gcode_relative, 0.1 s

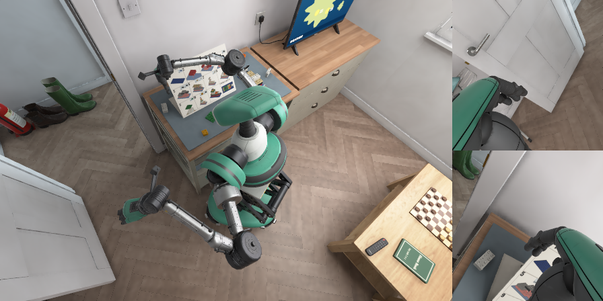R 591 -9 288, -1 -2 -100, 90 -43 0, 80, tips 15 -1 124, 24 95 126, 6 95 126, -10 40 66, -21 39 60. L 245 500 265, 0 1 -100, -77 -64 0, 96, tips 15 12 123, 21 -106 124, 4 -106 125, -13 -107 122, -28 -104 102. Base. Camera -73 468 1054, 23 -41 -88, -83 -56 4

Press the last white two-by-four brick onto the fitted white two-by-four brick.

T1 G91 G1 X20.2 Y1.9 Z-6.5 A-0.2 B0.1 C-1.2 S80.5
